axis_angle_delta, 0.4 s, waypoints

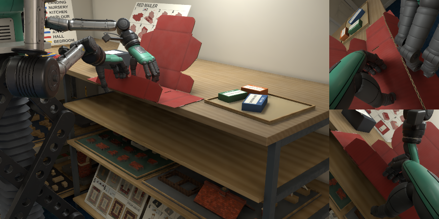R 352 30 861, 32 10 -94, 85 40 33, 73, tips 15 3 125, 21 91 125, 4 91 125, -11 89 121, -28 93 108. L 478 22 837, 1 -1 -100, -11 99 -1, 57, tips 15 -11 124, 21 -83 126, 4 -83 125, -12 -84 121, -28 -86 109. Base. Camera -379 -1084 1205, 62 71 -32, 75 -66 -1

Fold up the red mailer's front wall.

right position: -0.1 -0.8 -0.4; rotation: -0.01 0.55 -0.84 1.8; thumb: 0.0 0.0 0.0; index: 0.0 0.0 0.0; middle: 0.0 0.0 0.0; ring: -0.3 0.5 0.0; little: 0.0 -0.1 0.0
left position: -0.1 0.3 -1.5; rotation: 0.21 0.83 -0.53 0.7; gripper: 5.9; thumb: -0.6 0.2 0.0; index: 0.0 0.0 -0.1; middle: -0.1 -0.1 0.1; ring: 0.0 0.0 0.0; little: 0.0 -0.1 0.0
base: 0.0 0.0 0.0
